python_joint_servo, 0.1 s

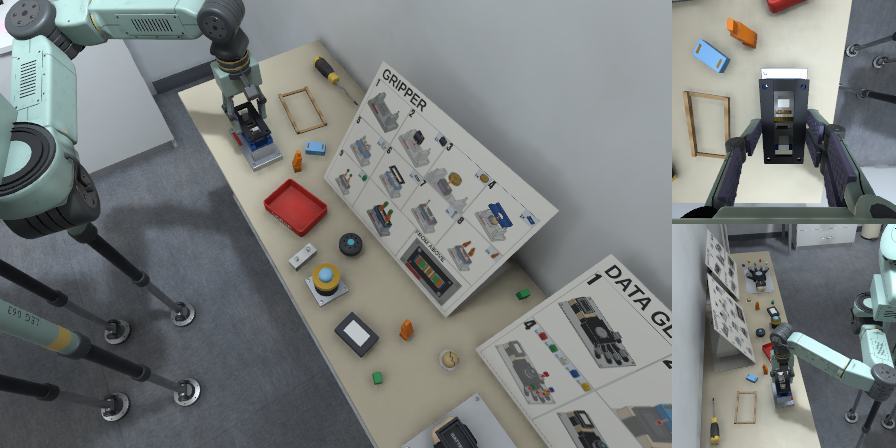R joints -97 98 77 120 76 97 49, 555 241 103, 0 0 -100, -96 -29 0, 55. Torso joints 619. Base. Camera 593 -456 784, 12 48 -87, 97 -23 0
arm.servo_j([-1.698, 1.711, 1.340, 2.091, 1.333, 1.693, 0.849])
arm.gripper.move(0.055)
torso.move(0.619)
base.move(0.000, 0.000, 0.000)

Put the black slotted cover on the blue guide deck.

arm.servo_j([-1.700, 1.700, 1.358, 2.099, 1.351, 1.682, 0.847])
arm.gripper.move(0.043)
